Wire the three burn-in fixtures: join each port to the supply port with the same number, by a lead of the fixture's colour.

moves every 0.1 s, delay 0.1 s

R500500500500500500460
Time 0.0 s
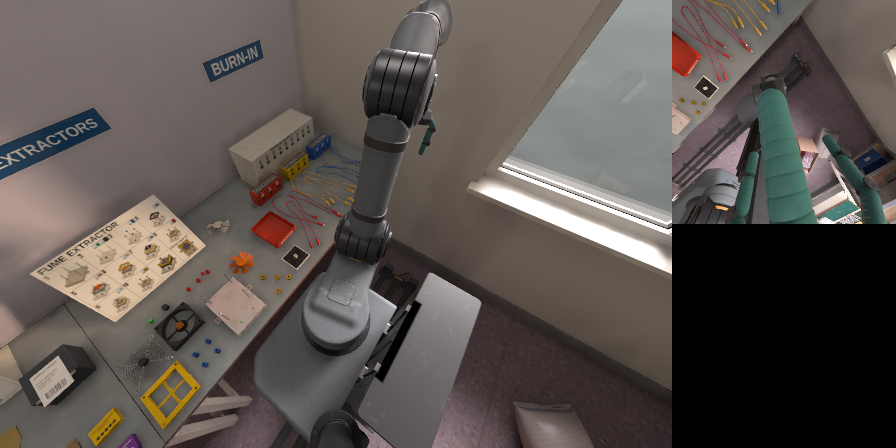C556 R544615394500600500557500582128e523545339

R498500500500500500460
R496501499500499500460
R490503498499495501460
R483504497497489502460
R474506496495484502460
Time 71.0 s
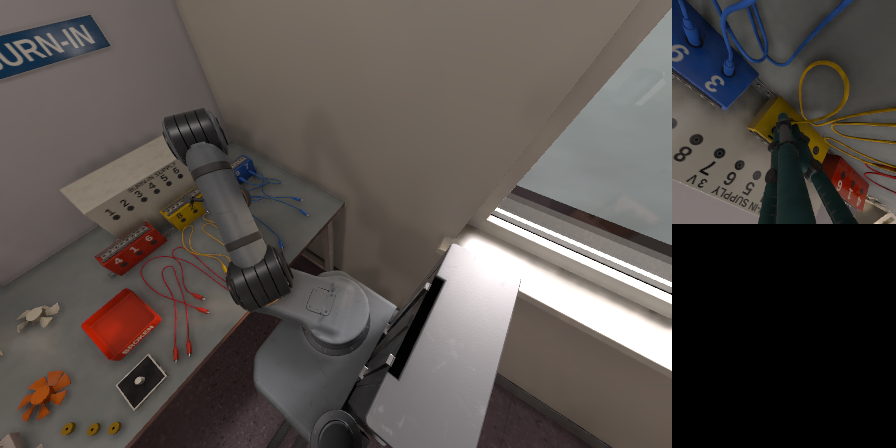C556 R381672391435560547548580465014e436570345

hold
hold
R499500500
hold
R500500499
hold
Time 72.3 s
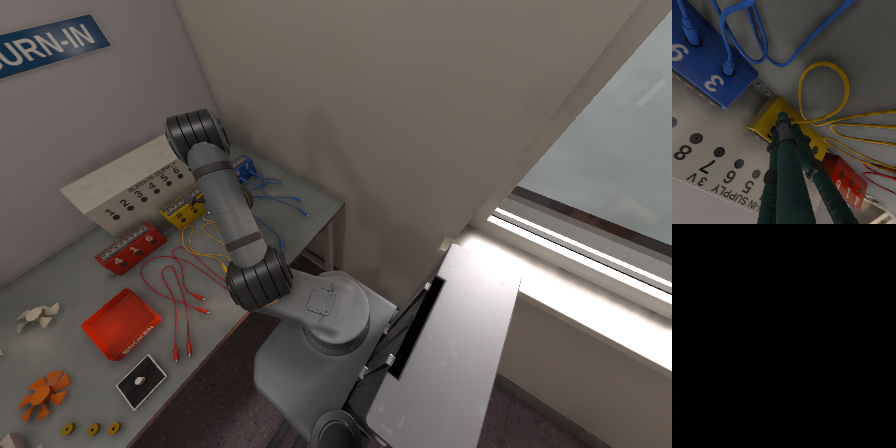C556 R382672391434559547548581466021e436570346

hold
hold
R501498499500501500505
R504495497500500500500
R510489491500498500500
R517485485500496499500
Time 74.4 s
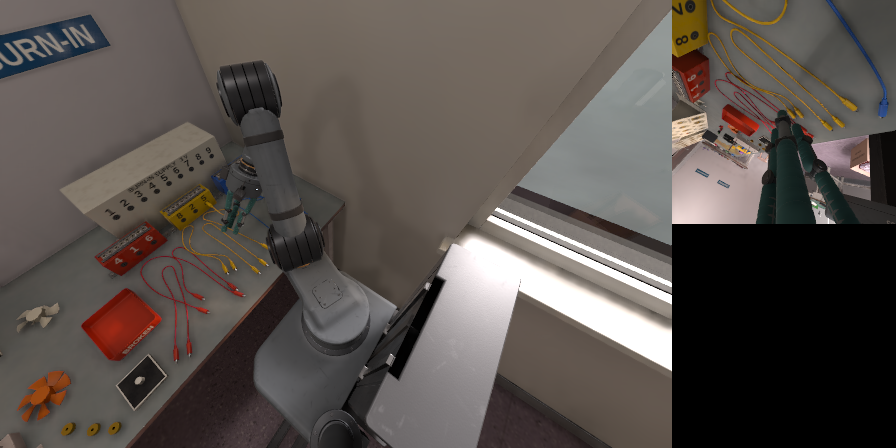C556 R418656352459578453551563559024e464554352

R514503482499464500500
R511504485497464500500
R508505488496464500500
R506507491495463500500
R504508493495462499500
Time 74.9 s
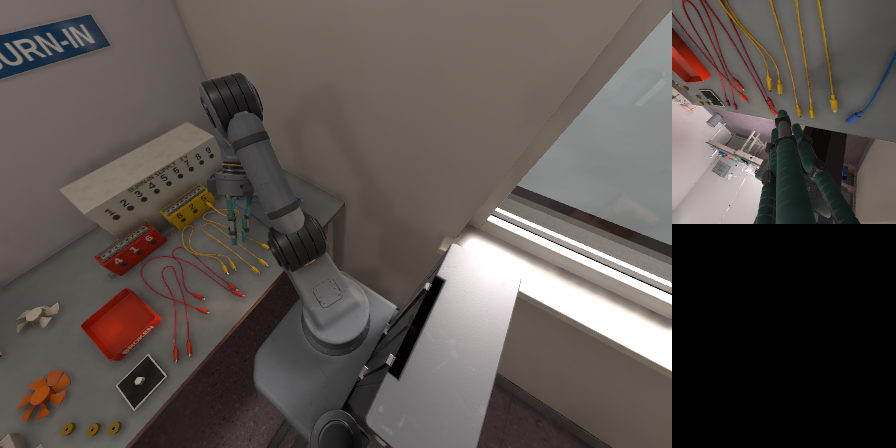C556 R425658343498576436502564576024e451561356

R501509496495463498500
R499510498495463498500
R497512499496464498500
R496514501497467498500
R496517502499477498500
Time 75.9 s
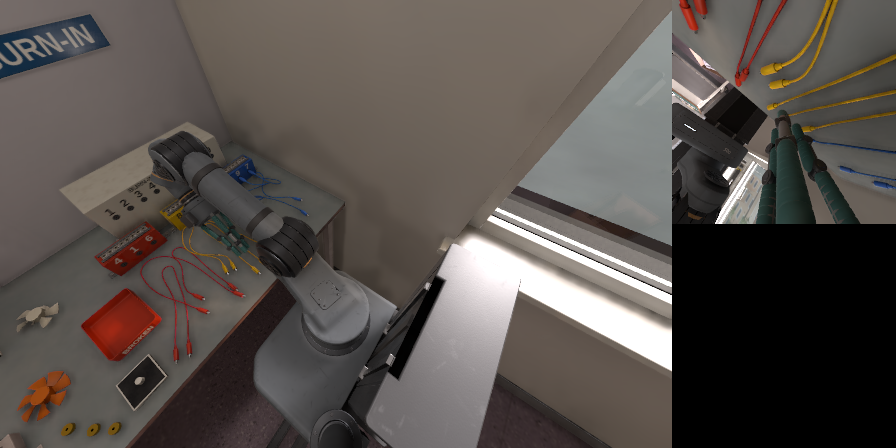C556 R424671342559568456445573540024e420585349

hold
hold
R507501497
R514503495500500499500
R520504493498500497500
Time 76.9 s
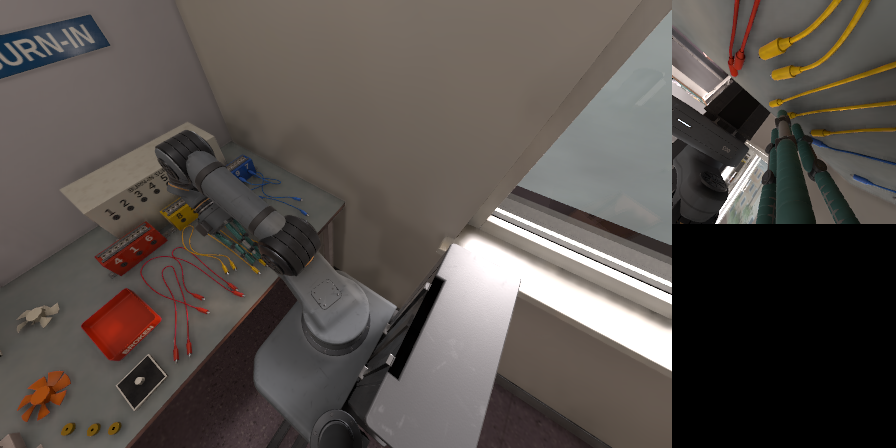C556 R436675338564561453451579536024e421586351

R504506499499500498500
R502505499499500500496
R500503500500500500500
R500502500500500500478
R500502500
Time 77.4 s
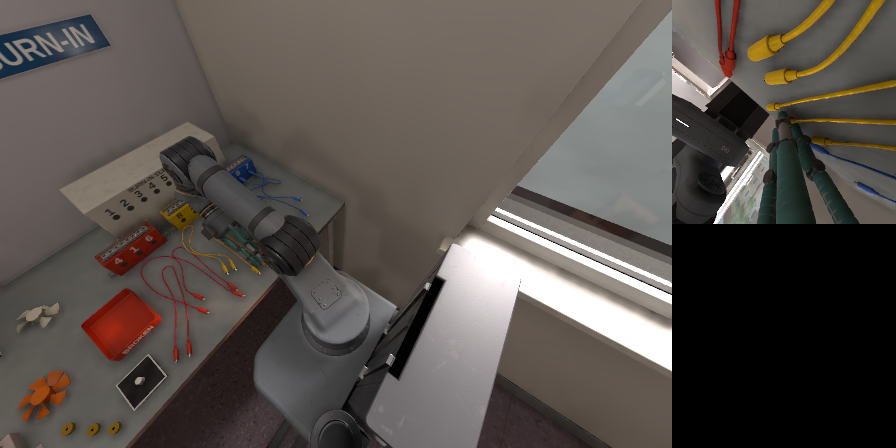C556 R438678337566557452454582534020e420590352

hold
hold
R500501500
hold
hold
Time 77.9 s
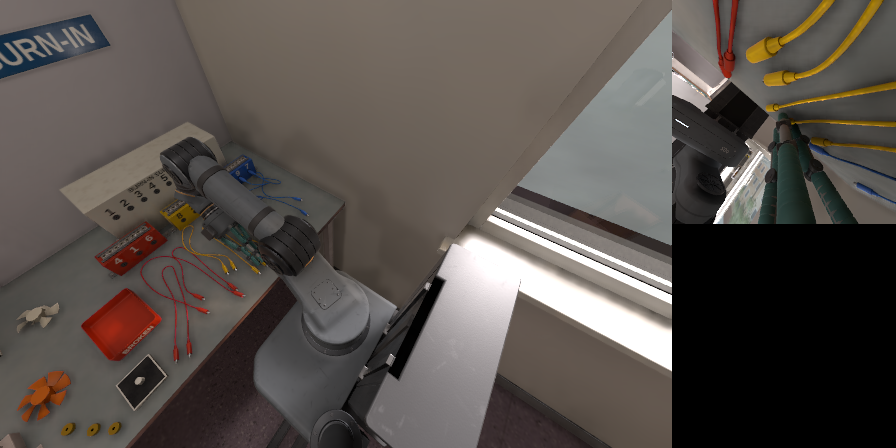C556 R438679337566557452454582534014e420591352

hold
hold
R500498500
R499494501
R496486503500502500500
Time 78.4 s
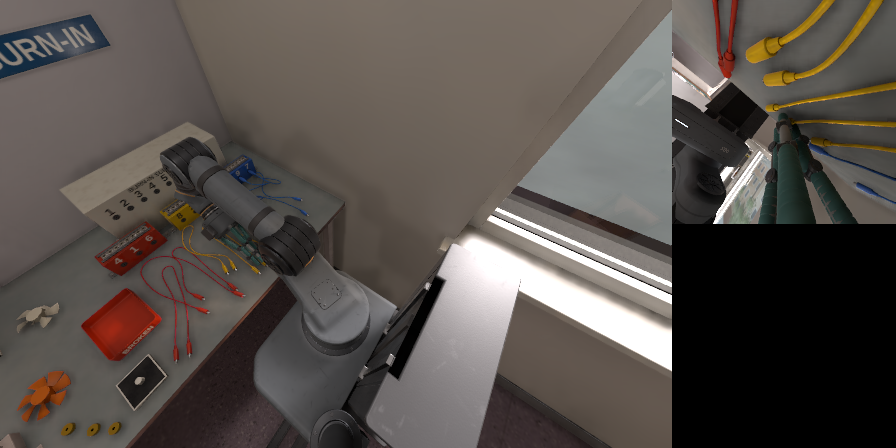C556 R438678337566557452454582534013e420590352

R493479505500506500500
R489478508501516500500
R487481511501526500500
R485484513500532501500
R483487514501533501500
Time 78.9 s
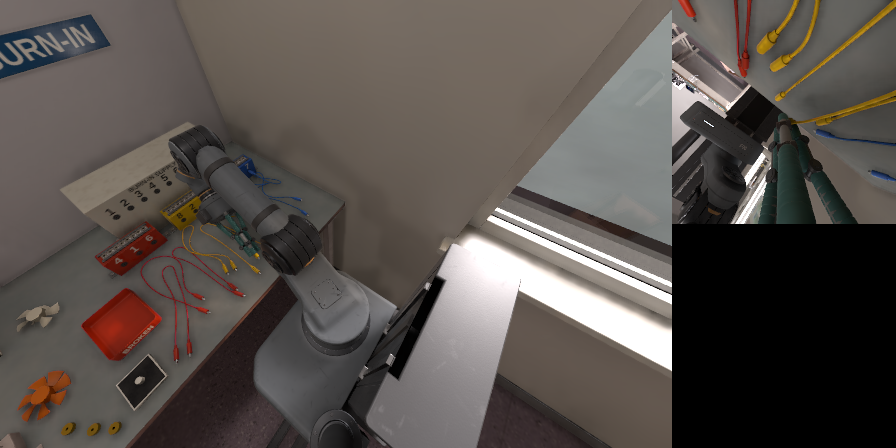C556 R433669341553559439462581545013e427586358

R481489514502533501500
R480490514502533501500
R480492514502533501500
R480494515502533501500
R478495515502533501500
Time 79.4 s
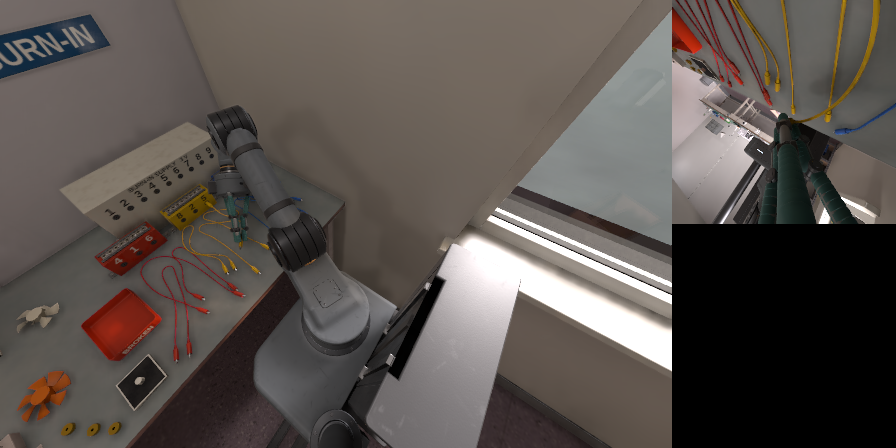C556 R422663348507561421496579561013e444580369

R478496515502533500500
R479497514501533500500
R479498514501533500500
R480499514501534500500
R480500513500534500500
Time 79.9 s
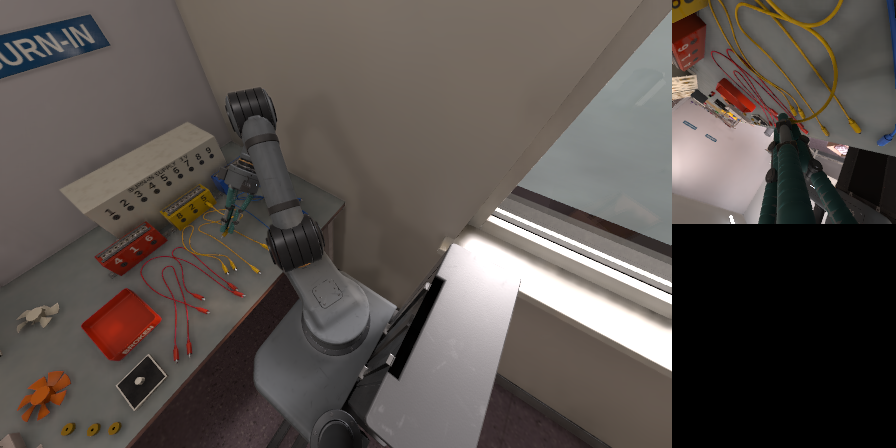C556 R410661357459563434533578553013e457571369

R480502513500533501500
R480503513500534501500
R481503512500534502500
R482504511500534502500
R482506511500535502500e488497475
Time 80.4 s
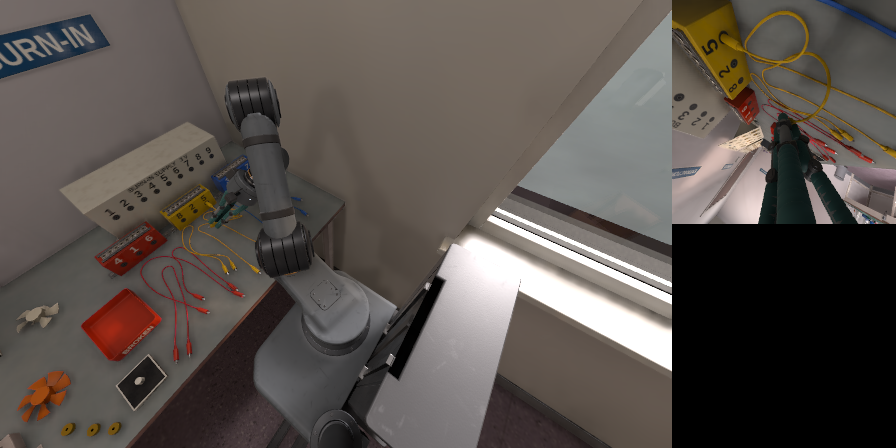C556 R400662364426561473557579521013e461563360

R482507511500535502500e481500468
R482507510500535501500e475506459
R483508510501535501500e469508451
R483508511502534501500e464511447
R483509512502530500500e461511455
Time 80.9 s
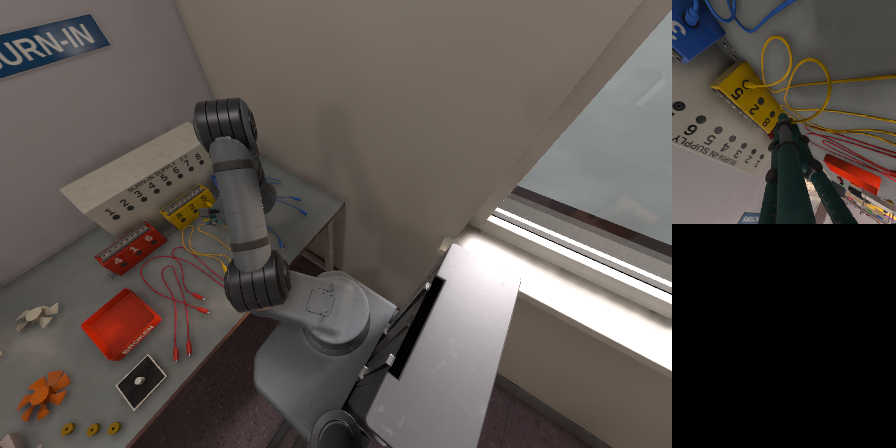C556 R390666369422558524555581482013e450565342

R480509514501521500500e465512471
R479509514501510500500e474511489
R484506511501503500500e486509496
R491502506e494503499
R497499502500500501500
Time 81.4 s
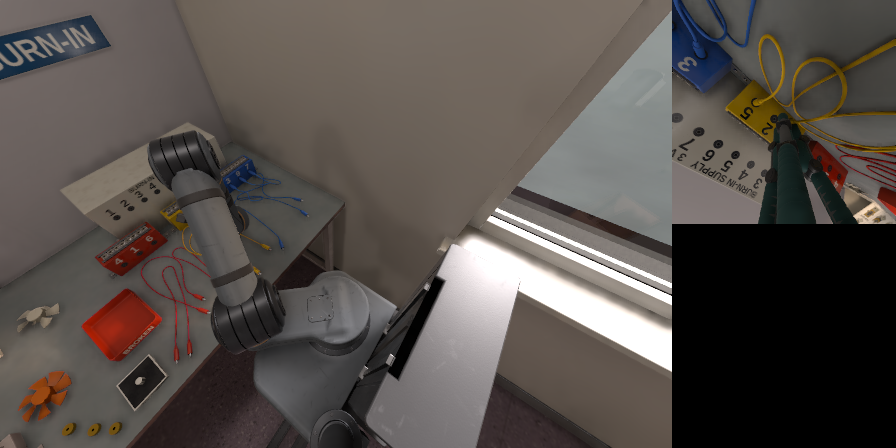C556 R382672375434558548547582466014e436571329

hold
R499500500
hold
hold
hold
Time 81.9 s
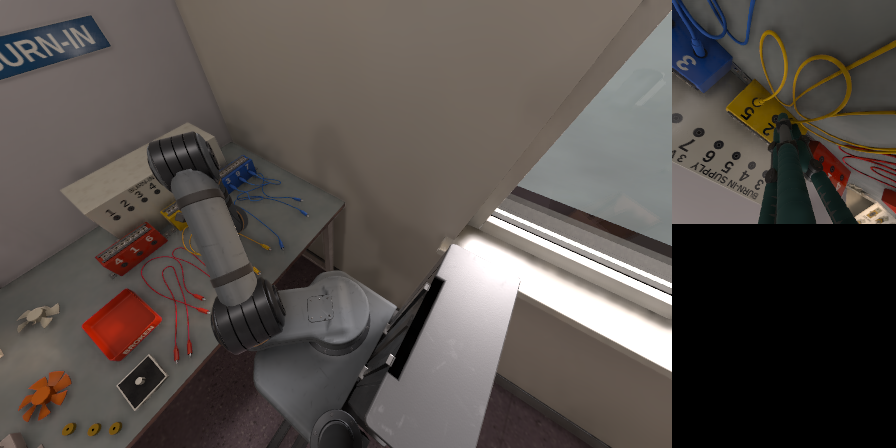C556 R381672376434557548546582466014e435572330

hold
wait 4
R499500501
R497500503500501499500
R495500504
R494500505499501499500
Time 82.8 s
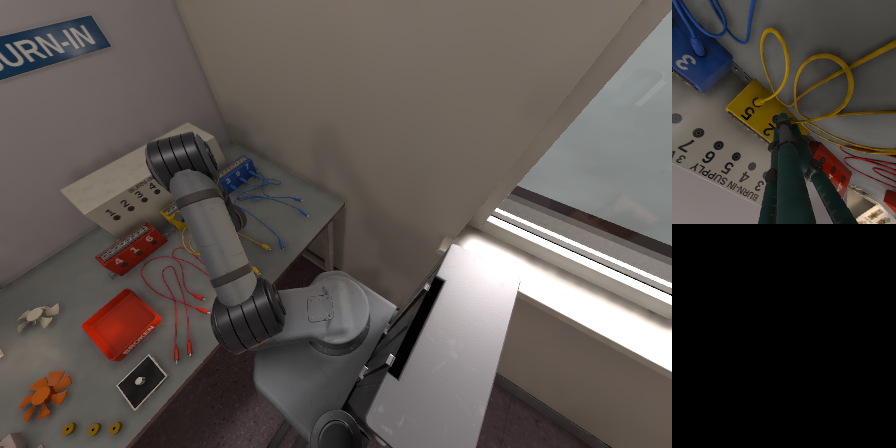C556 R380672376434558549547582466014e435572329

R494500506499501499500
R494500505
R494500505
R494500504
R494500504
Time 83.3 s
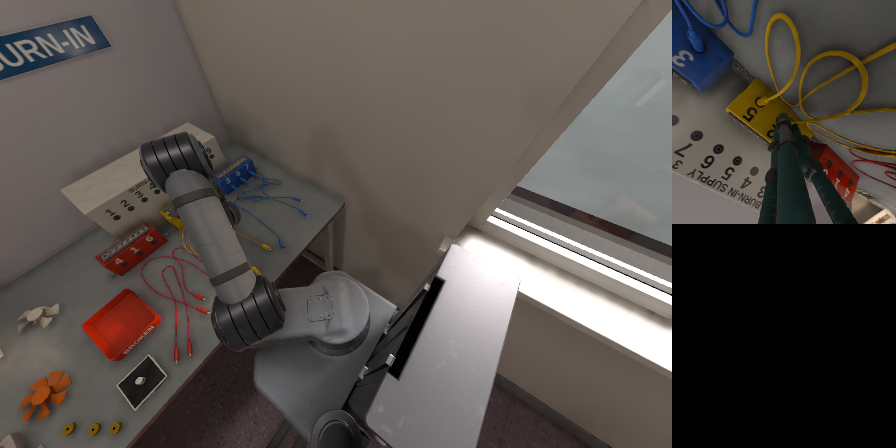C556 R376672379436559549547581465014e433572329

R494500504
R493499505
R492499506
R492499506
hold
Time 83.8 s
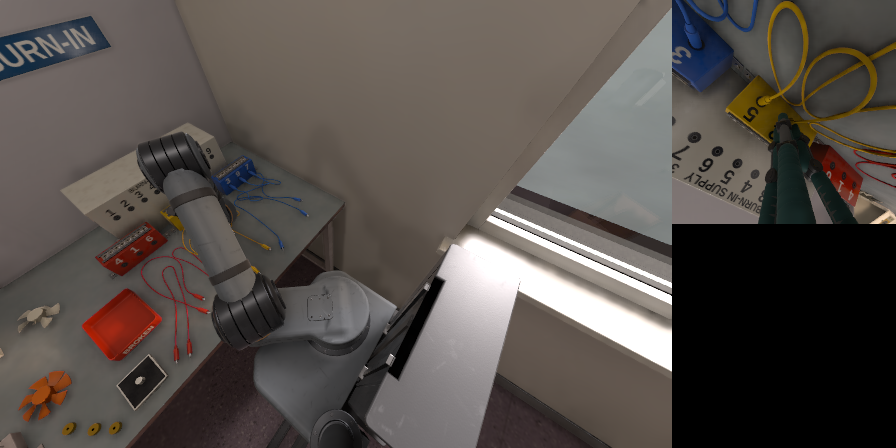C556 R374672381436560548548580464014e431572330

R497499502
R499499501
R501499500
R502499499
R503499498
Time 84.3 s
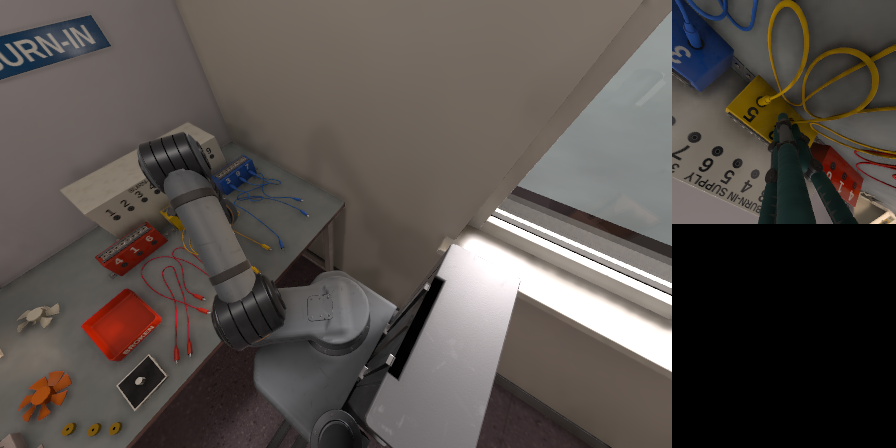C556 R375672380436559549547581464014e432572329

hold
hold
R501499499
hold
hold
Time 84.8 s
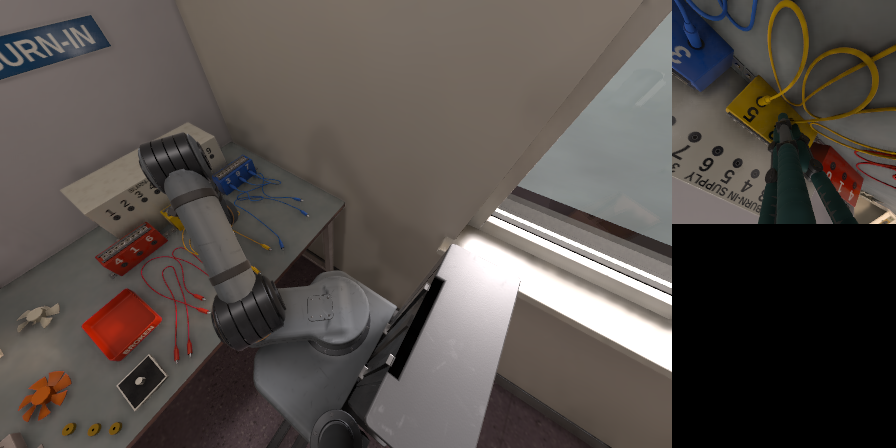C556 R375672380436559549547581465014e431572330

hold
R500500500
hold
hold
hold
R500500500500500500510
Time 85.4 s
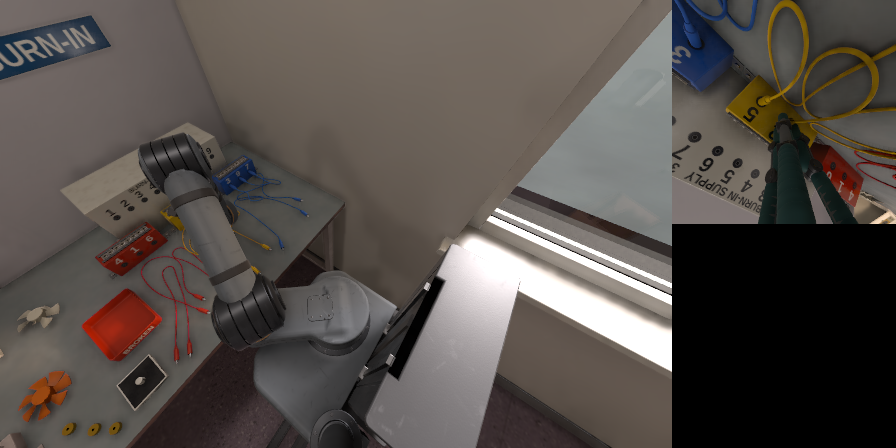C556 R375672380436559549547581465014e431572330

R500500500500500500505
hold
hold
R500500500
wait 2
R503497498500500500505
R506493495
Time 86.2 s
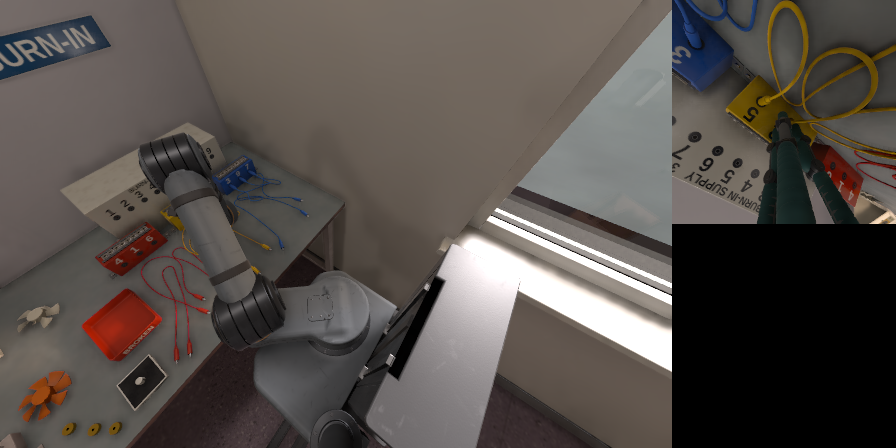C556 R375672380436559549547581465019e431572330

R511488490500498500500
R516483486500493499500
R518482484499483498500
R518484483498473498500
R518488482498467498500
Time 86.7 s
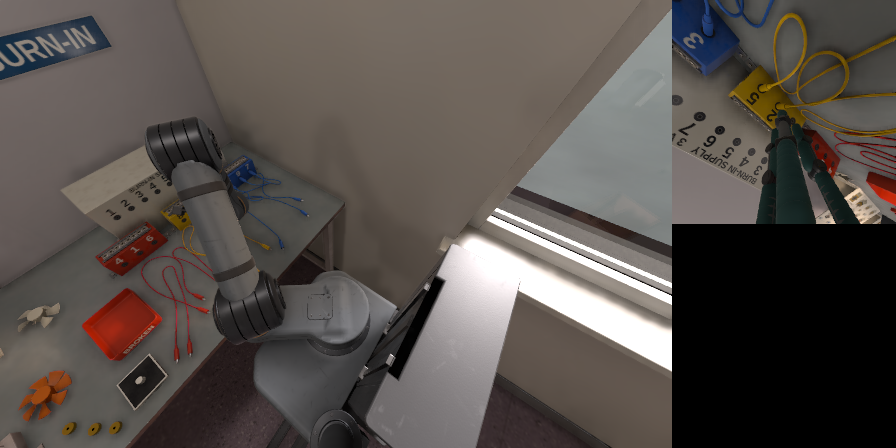C556 R382664374429560537554580474024e440564329

R518490480499465497500
R518490479499464496500
R518492479499464496500
R518494480500464496500
R516496480500464497500
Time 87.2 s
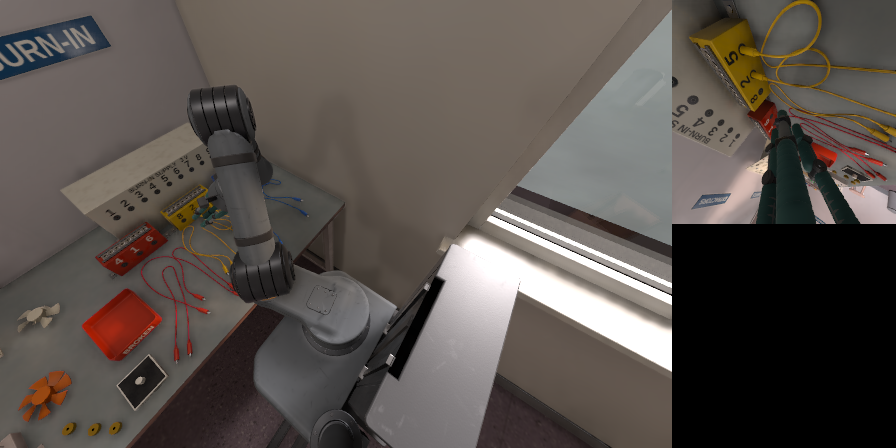C556 R391658363426566487565575513024e453558343

R515497479500463497500
R514498480500463498500
R513500482501463498500
R511502483501462499500
R509503485500462500500
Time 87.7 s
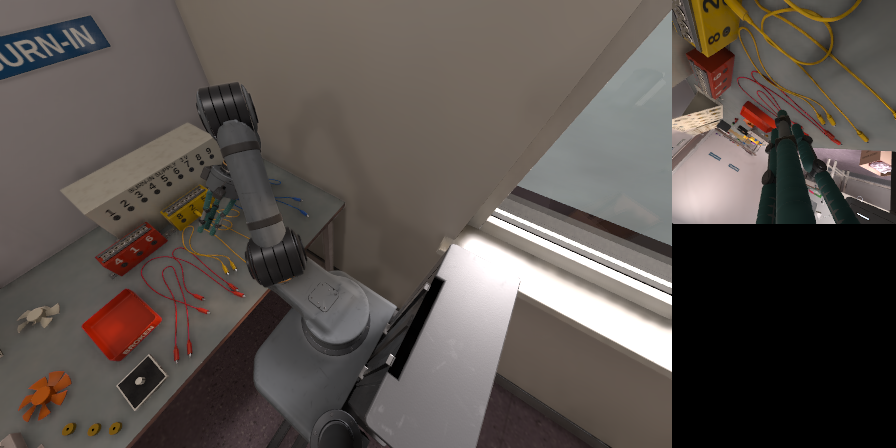C556 R399657352454570445544572554024e451562354

R508504487499462500500
R506506488499462500500
R504508489499462500500
R502510491499462500500
R501511493499462500500
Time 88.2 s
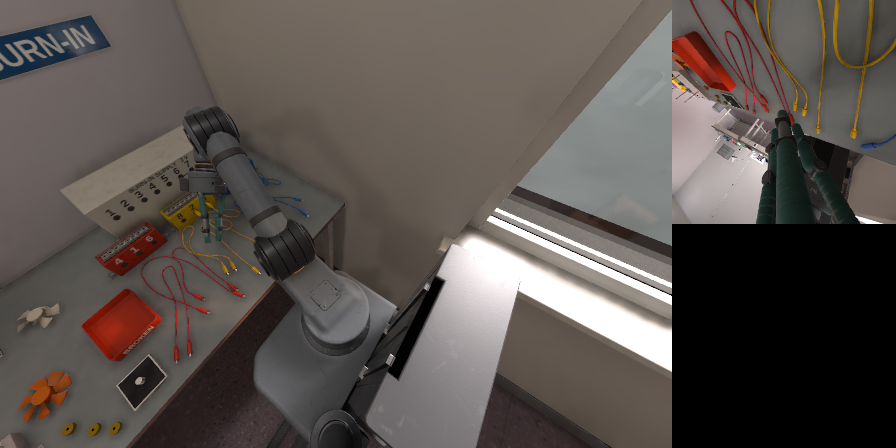C556 R403660345504569428496572569024e435577360

R500513495499463500500
R499515496500466500500
R498518497500475500500
R499520498500485500500
R500516500500493500500
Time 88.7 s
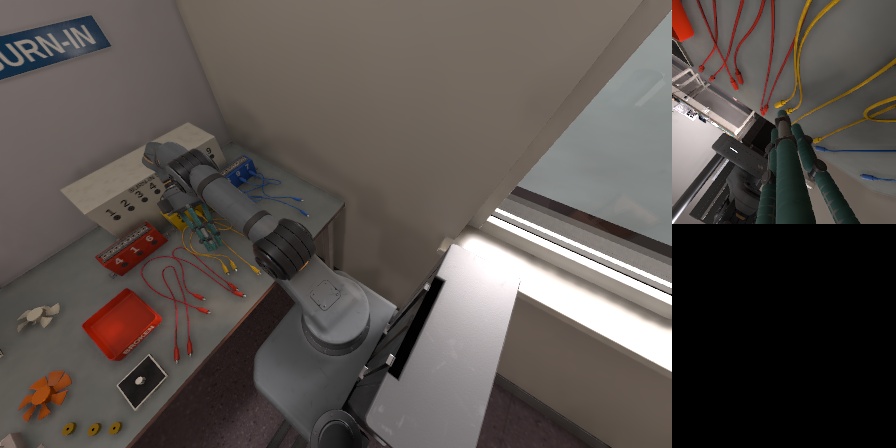C556 R403668343544569442459573555024e417599354

R500510501
hold
hold
hold
hold
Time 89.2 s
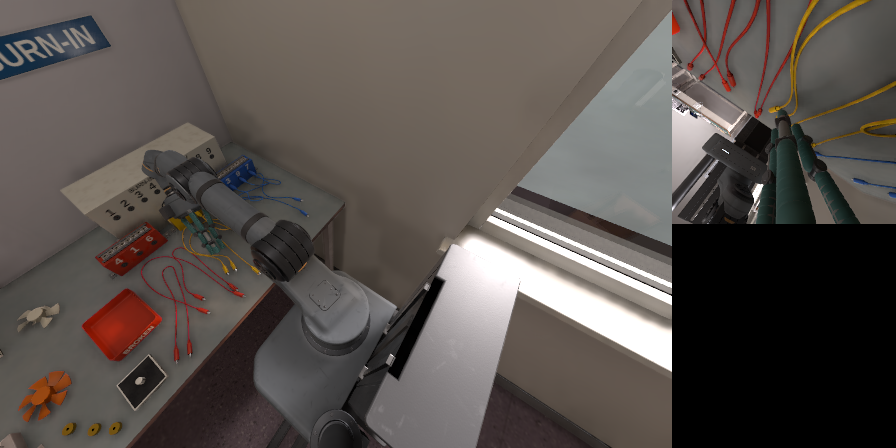C556 R403672343546569443457573553024e415604352

R506501496
R513503491499500499500
R517504487497501498500
R519506486496500497500
R517508488495500496500
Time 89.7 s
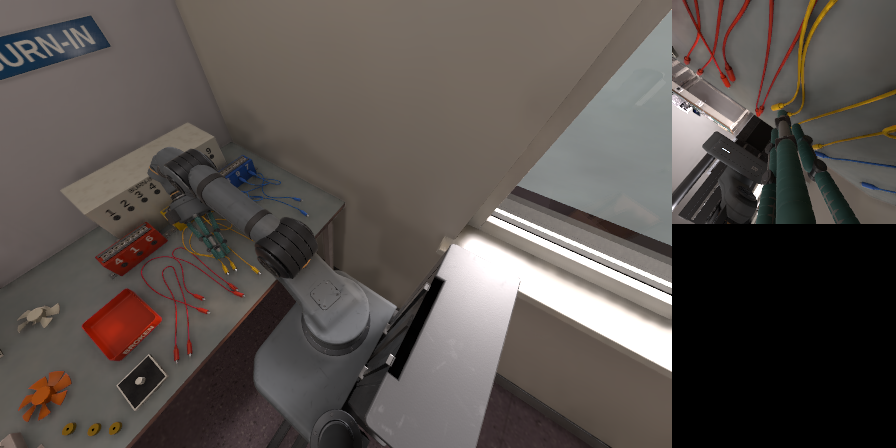C556 R408673339547566441459575551024e417599352

R513508490494500495500
R510508493495500496500
R506507496497500498500
R504506497
R501505499500500499496
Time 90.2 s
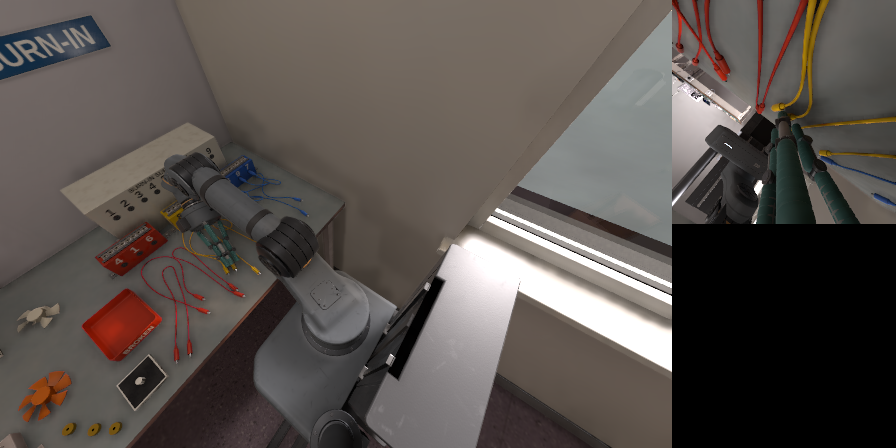C556 R414678335551558436464582545024e417602354

R500504500
R500503500500500500477
R500502500
R501502500
hold
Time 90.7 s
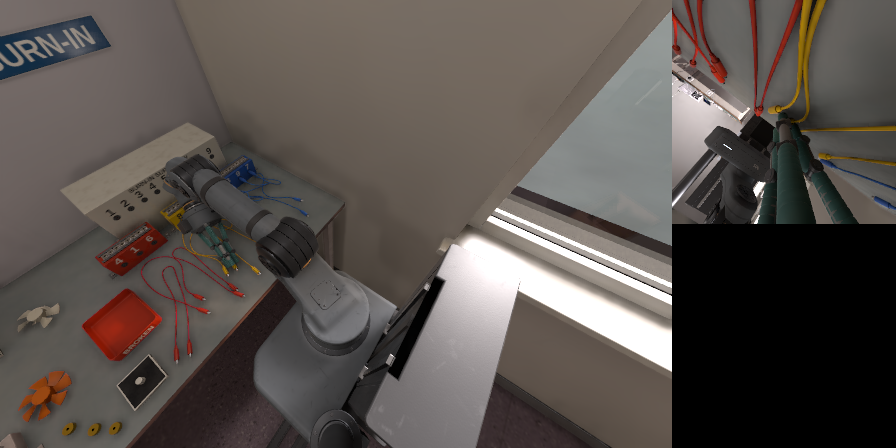C556 R414679334551557436464582545015e417604354

hold
hold
hold
hold
hold
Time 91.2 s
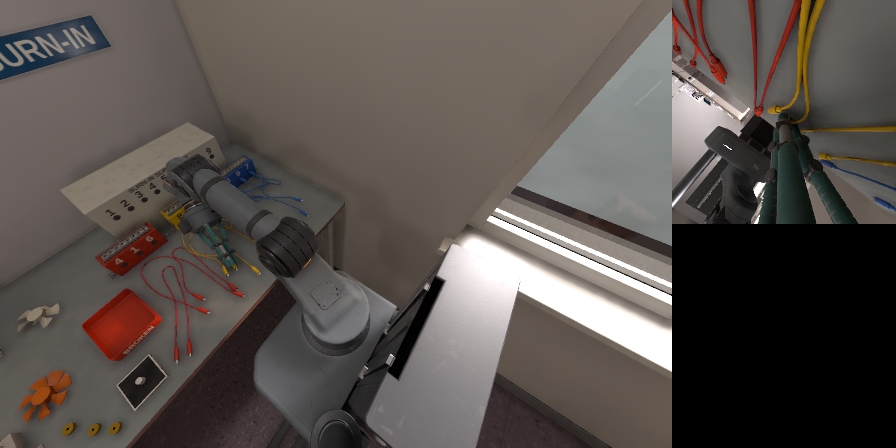C556 R414679334551557436464582545014e417604354

R501498500
R500494501500500500500
R497484503500504500500
R494476505500509500500
R492475508501519499500
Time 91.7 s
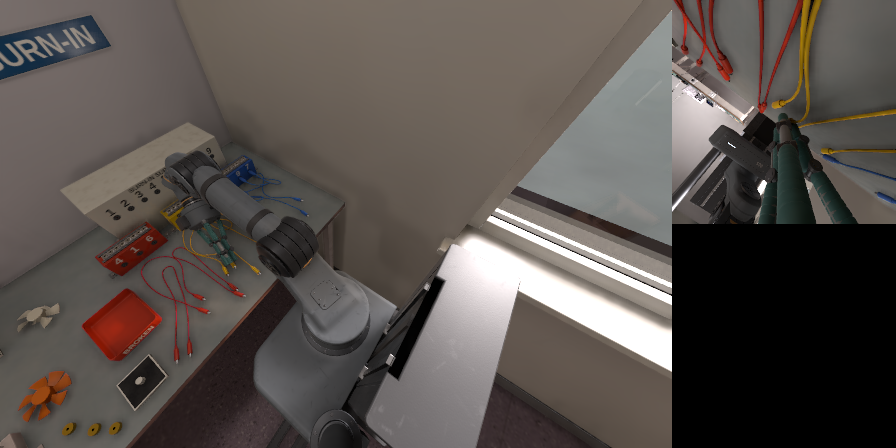C556 R414674335548558434466582547013e418601354

R490480510502529498500
R488484512502535498500
R486486513503537499500
R485488513503537498500
R484490513503536497500
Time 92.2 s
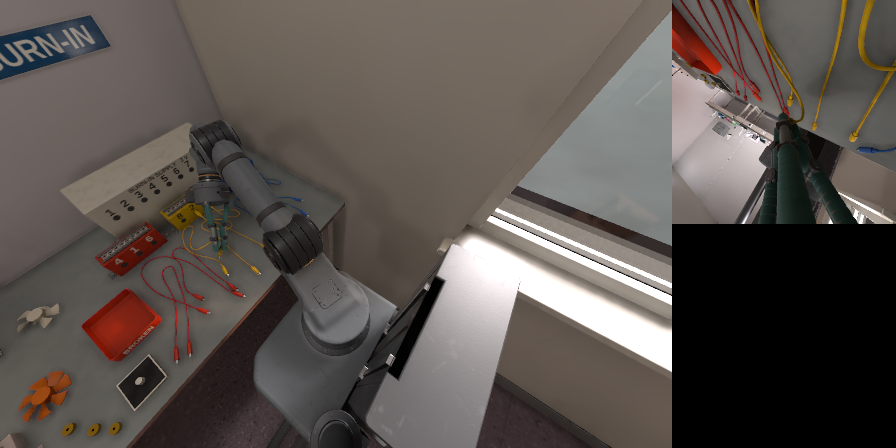C556 R407665341506560420501580560013e432587364

R484492514502536497500
R483494514501536497500
R483496514501537497500
R484498514500536498500
R484500513499537498500
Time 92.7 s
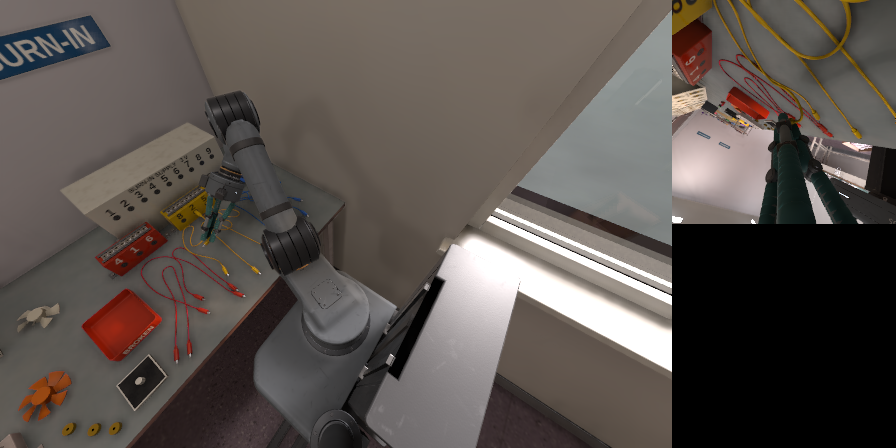C556 R398661349457563435545577545013e447571364

R484501513498537499500
R484502512498537500500
R485504511497537500500
R485506511497537501500
R485507511497537502500
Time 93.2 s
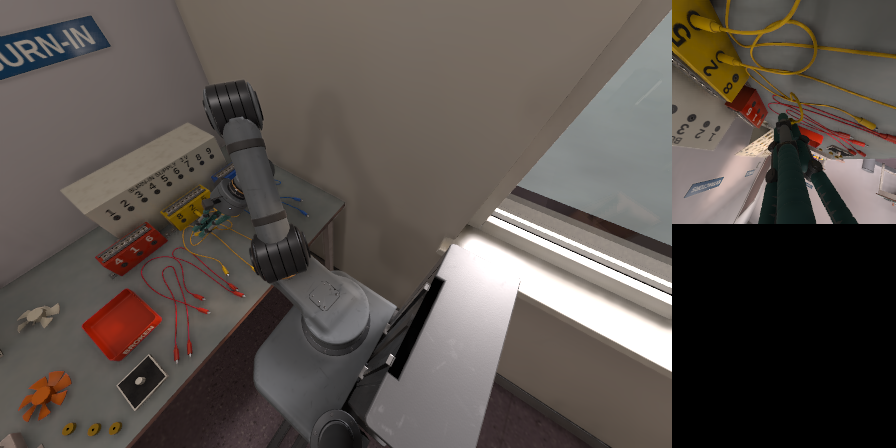C556 R389663356425561475563578501013e453562356

R485508511498538502500e481504471
R485509511498538502500e475507459
R484510511499537502500e468511453
R483510512500534501500
R481511514500524501500e469514459
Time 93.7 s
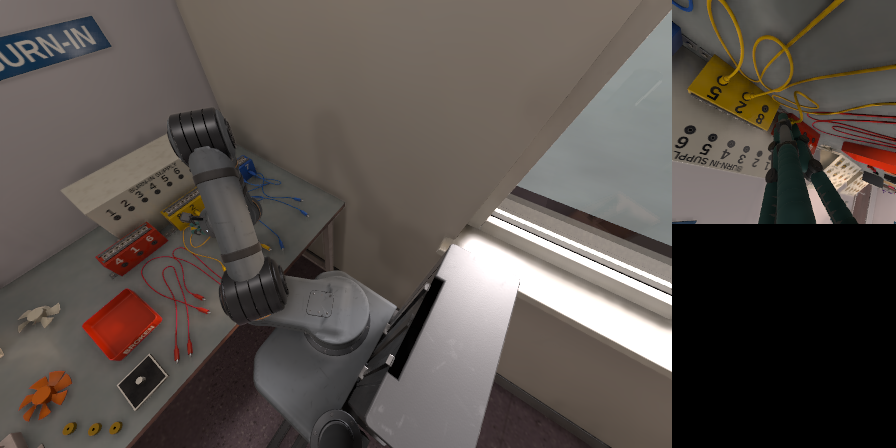C556 R382668361423558528544579458013e443566340

R479511515500512501500e480515474
R484506511500505500500e487508489
R491502507e492502498
hold
hold
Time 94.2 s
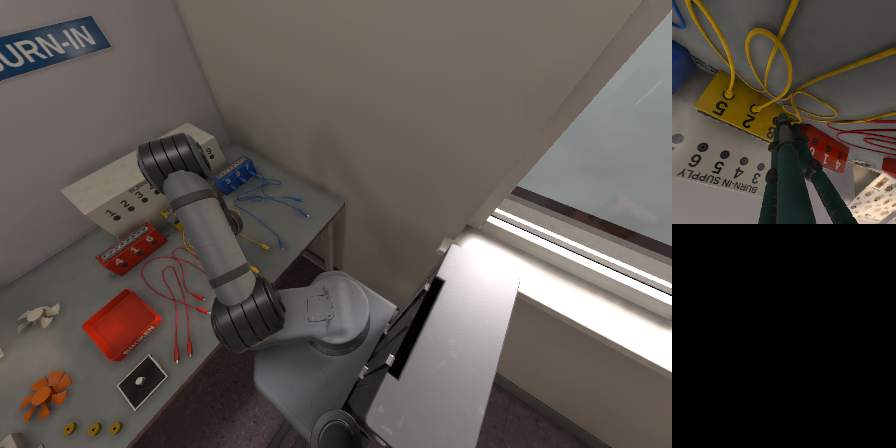C556 R375673366429558541536579450013e432571328

R499500500
R499500500
hold
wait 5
R499500501500501500500
R497500502
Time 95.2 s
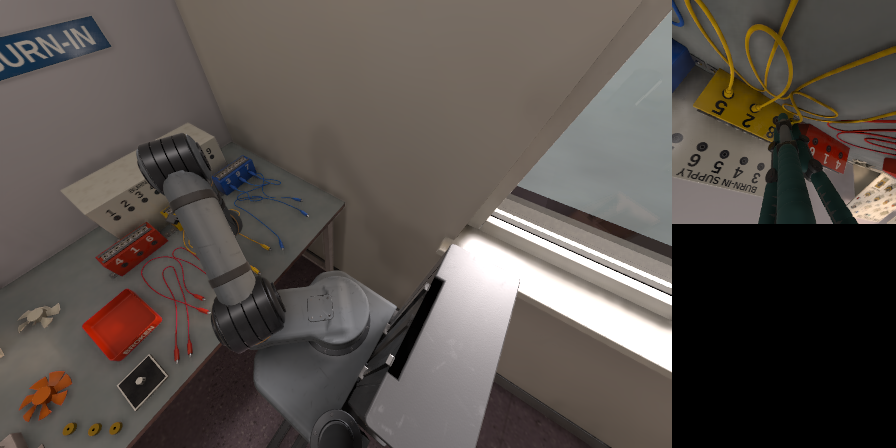C556 R374672366429557541536579451013e432572328

R494500503499501499500
R493500505
R493500505499501500500
R493500504500501500500
R493500504
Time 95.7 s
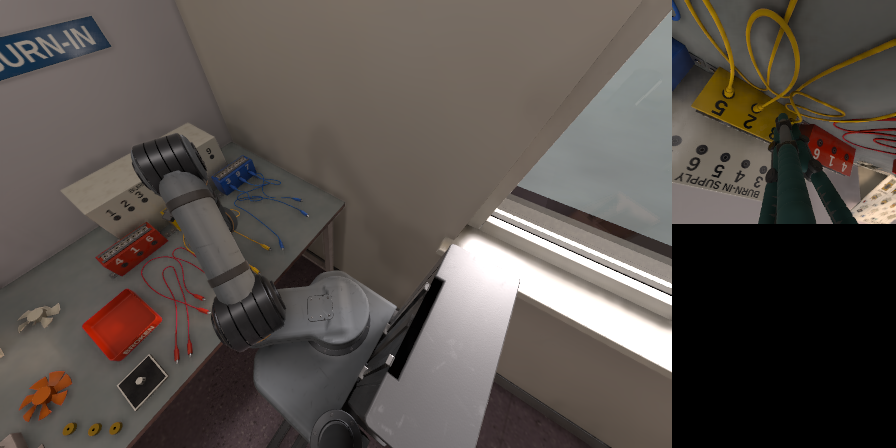C556 R371673368430559541535578449013e430571328

R494500504
R495500504
R494500505
R492499506
R491499506
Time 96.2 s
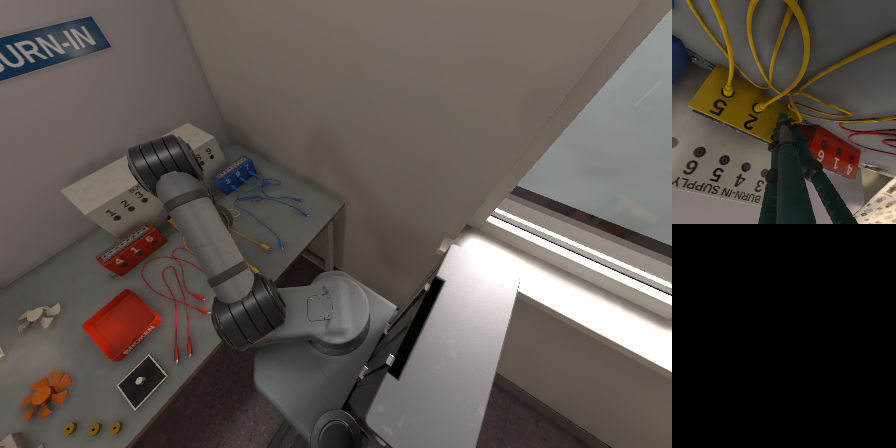C556 R368673370431559541536578449013e428572328

R491499506
hold
R495499503
R498499501
R499499500
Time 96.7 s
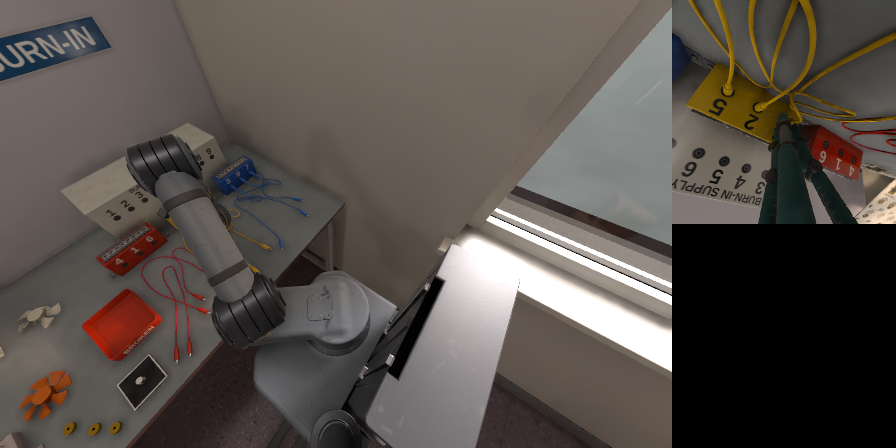C556 R367673371431560541536578448013e428572328

R500499500
R501499499
hold
hold
hold
